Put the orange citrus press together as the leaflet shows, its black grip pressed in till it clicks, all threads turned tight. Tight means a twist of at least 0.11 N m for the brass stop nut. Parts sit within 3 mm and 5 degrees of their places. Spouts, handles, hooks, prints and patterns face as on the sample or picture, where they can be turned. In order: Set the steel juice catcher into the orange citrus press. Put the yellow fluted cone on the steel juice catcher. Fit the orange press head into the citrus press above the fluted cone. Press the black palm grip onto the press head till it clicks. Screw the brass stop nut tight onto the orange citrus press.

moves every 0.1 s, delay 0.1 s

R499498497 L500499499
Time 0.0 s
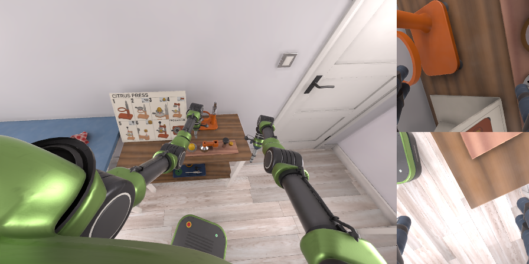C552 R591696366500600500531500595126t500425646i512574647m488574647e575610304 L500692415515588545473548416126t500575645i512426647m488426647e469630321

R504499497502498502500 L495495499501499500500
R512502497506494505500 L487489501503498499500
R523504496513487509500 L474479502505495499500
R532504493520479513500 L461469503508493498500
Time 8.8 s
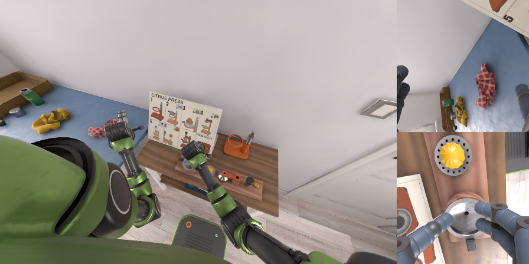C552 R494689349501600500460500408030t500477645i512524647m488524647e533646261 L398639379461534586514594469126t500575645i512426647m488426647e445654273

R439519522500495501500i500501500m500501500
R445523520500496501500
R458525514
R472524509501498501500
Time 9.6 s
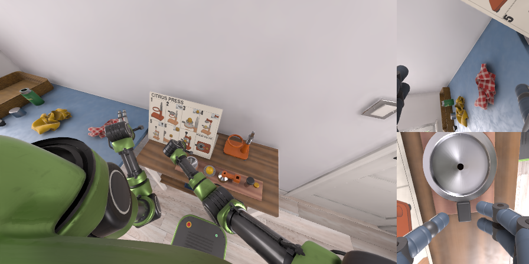C552 R471701357500600500465500406034t500474645i512525647m488525647e519634273 L398639379462534586514594469126t500575645i512426647m488426647e446654272

hold
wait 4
R501499499
hold
hold
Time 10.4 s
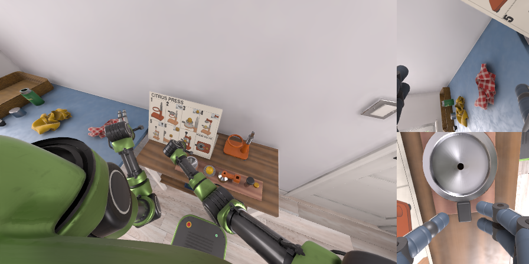C552 R472701357500600500465500406034t500474645i512525647m488525647e519634273 L398639379462534586514594469126t500575645i512426647m488426647e446654273

R499503500
R496508500
R494515500
R493520500500500500500
R495520500
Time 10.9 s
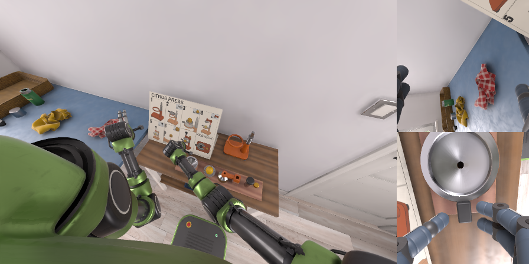C552 R470703358500600500465500406034t500474645i512525647m488525647e518633274 L398639379462534586514594469126t500575645i512426647m488426647e446654273

R497518499
R499511499
hold
hold
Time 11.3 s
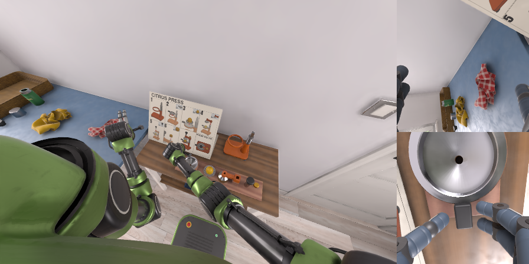C552 R469709358500600500465500406034t500474645i512525647m488525647e516630276 L398639379462534586514594469126t500575645i512426647m488426647e446654272

hold
hold
Rt500505500i500495500m500495500
hold
Rt500505500i500495500m500495500
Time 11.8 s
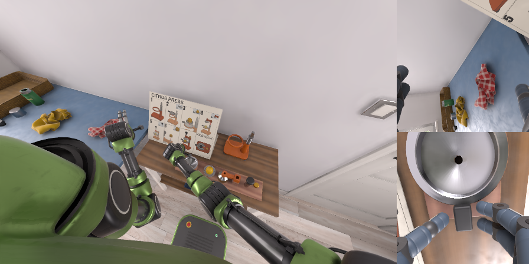C552 R469710358500600500465500406032t500475645i512524647m488524647e515630277 L398639379462534586514594469126t500575645i512426647m488426647e446654273

Rt500505500i500495500m500495500
Rt500505500i500495500m500495500
Rt500505500i500495500m500495500
Rt500499500i500494500m500499500
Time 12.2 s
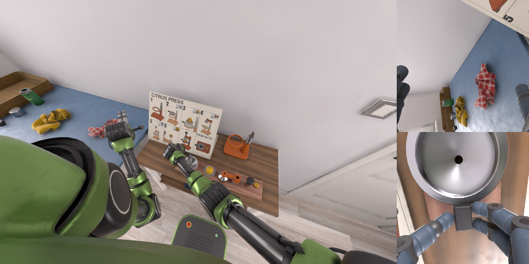C552 R469710358500600500465500406020t500481646i512518647m488518647e516630277 L398639379462534586514594469126t500575645i512426647m488426647e446654273

Rt500511496i500491497m500491497
Rt500523489i500482492m500482492
Rt500532482i500476488m500476489
R501494499i500476488m500476489
R501487499t500525487i500479490m500479491
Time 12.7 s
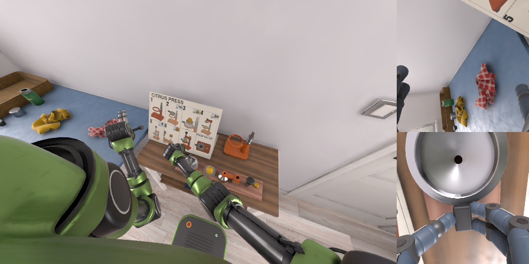C552 R469710358500600500465500406015t500484644i512516647m488516646e516630277 L398639379462534586514594469126t500575645i512426647m488426647e446654272

R502475499t500521491i500482492m500482493
R503462499t500520491
R510452499i500481492
R521449501t500524488i500479490m500479491
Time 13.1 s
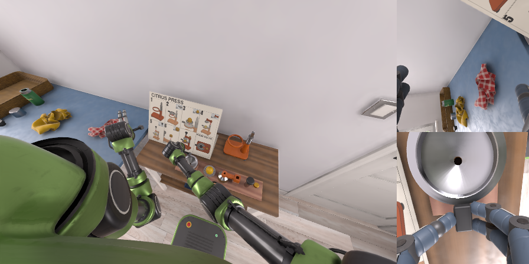C552 R469702358500600500465500406016t500484644i512517647m488516646e518633274 L398639379462534586514594469126t500575645i512426647m488426647e446654272

R536455502499500500500t500526486i500477489m500477490
R550465504498500500500t500529484i500474487m500475488
R560475505
R565481506498500500500
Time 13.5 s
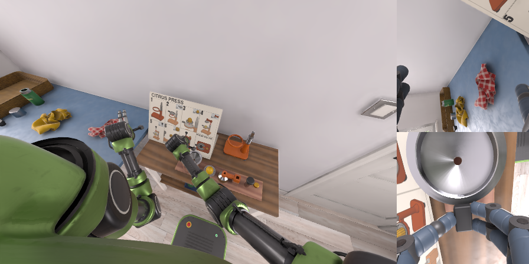C552 R480688359499600499465499406015t500484644i512517647m488516646e526638272 L398639379462534586514594469126t500575645i512426647m488426647e446654273

R567484506
R567485506498500500500
R567486505
R567486506498501500500
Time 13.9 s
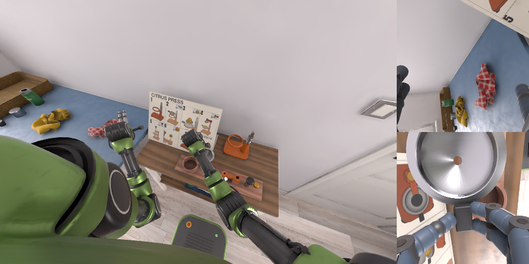C552 R501683362499600497465497406015t500484644i512517647m488516646e535642270 L398639379462534586514594469126t500575645i512426647m488426647e445654272

R567486506
R568486508498500501500
R566487513
R562488522
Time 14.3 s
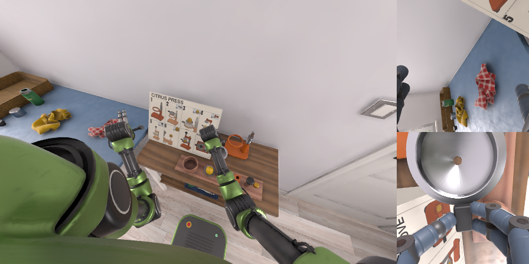C552 R522679364498600495465495406015t500484644i512517647m488516646e543643270 L398639379462534586514594469126t500575645i512426647m488426647e445654273

R555491533
R548494544
R541497552
R537498556
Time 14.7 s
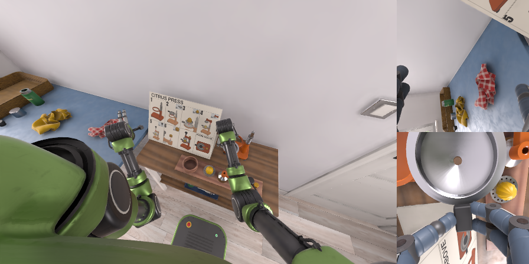C552 R538677373497600495465494406015t500484644i512516647m488516646e547640276 L397639379462534586514594469126t500575645i512426647m488426647e445654273

R532505553
R526517545
R519526532
R511529518
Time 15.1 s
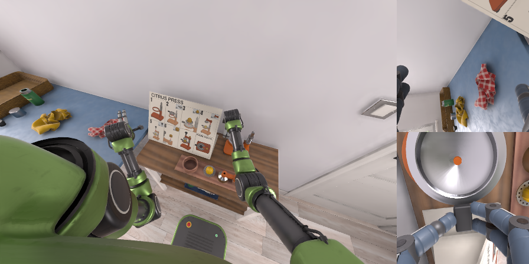C552 R549680391497600494465494406015t500484644i512516647m488516646e551628293 L397639379462534586514594469126t500575645i512426647m488426647e445654272

R505523507
Rt500528485
R500505499
hold
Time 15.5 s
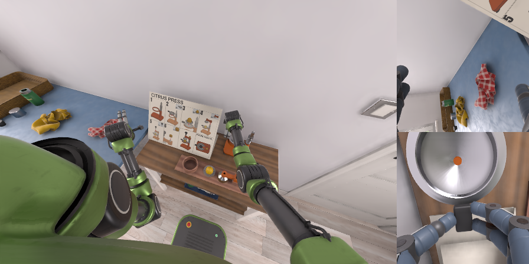C552 R551687395498600495465494406015t500484644i512516647m488516646e551626295 L397639379462534586514594469126t500575645i512426647m488426647e445654272

R500500498
hold
R500499498500500499500
R500500497500500498500
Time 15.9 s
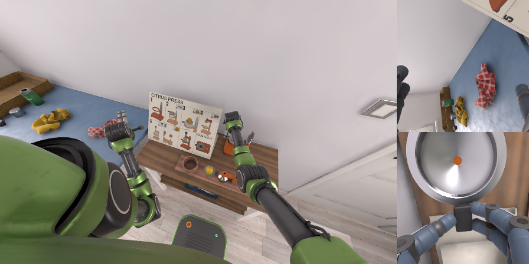C552 R551687395498600495465494406015t500484644i512516647m488516646e551626295 L397639379462534586514594469126t500575645i512426647m488426647e445654272

R499501496499500496500
R499503496
R500504497
R501505498
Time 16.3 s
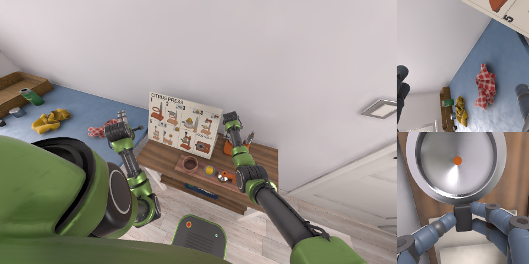C552 R551689394501600494465495406015t500484644i512516647m488516646e550626295 L397639379462534586514594469126t500575645i512426647m488426647e445654272

R501506499
R501506499
R501505499
R501504498
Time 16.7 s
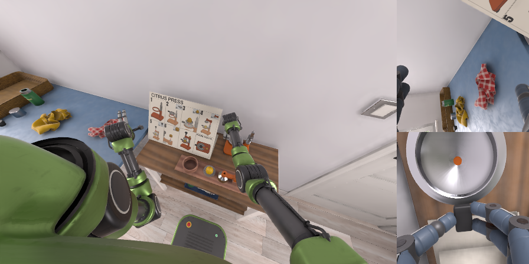C552 R551691394501600494465495406015t500484644i512516647m488516646e550625295 L397639379462534586514594469126t500575645i512426647m488426647e445654272

R501503498
R501503498
R500502498
hold
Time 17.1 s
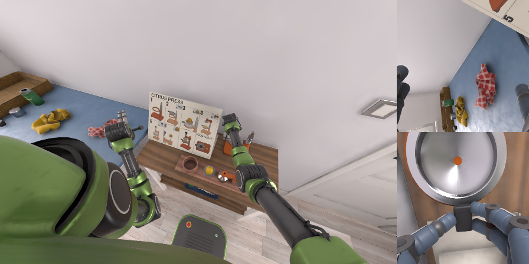C552 R551692394501600494465495406015t500484644i512516647m488516646e550625295 L397639379462534586514594469126t500575645i512426647m488426647e445654272

hold
R501501499
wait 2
Rt500527486i500473487
R501499499
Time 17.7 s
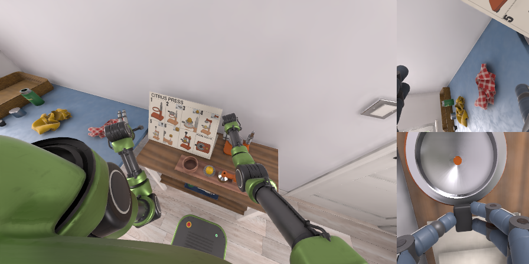C552 R551692395501600494465495406015t500484644i512516646m488516646e550625296 L397639379462534586514594469126t500575645i512426647m488426647e445654273

hold
hold
hold
hold
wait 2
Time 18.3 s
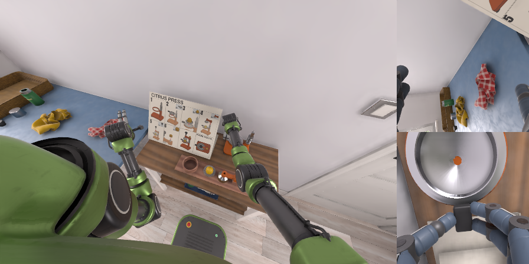C552 R551692395501600494465495406015t500484644i512516646m488516646e550625296 L397639379462534586514594469126t500575645i512426647m488426647e445654272

hold
Rt500520491i500481491m500482492
Rt500506498i500494498m500494498
Rt500499500i500501500m500501500
Rt500498500i500502500m500502500
Rt500497500i500503500m500503500
Rt500496500i500505500m500505500
Rt500486500i500515500m500513500
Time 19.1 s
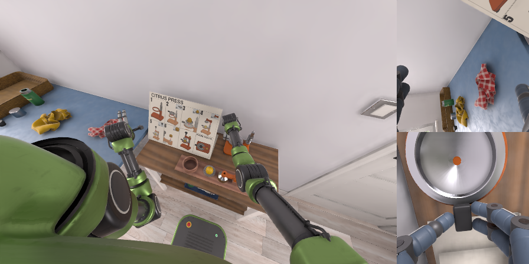C552 R551692395501600494465495406021t500481645i512518647m488519646e550625296 L397639379462534586514594469126t500575645i512426647m488426647e445654272

Rt500480501i500525499m500519500
Ri500526499
Ri500511500
Ri500501500
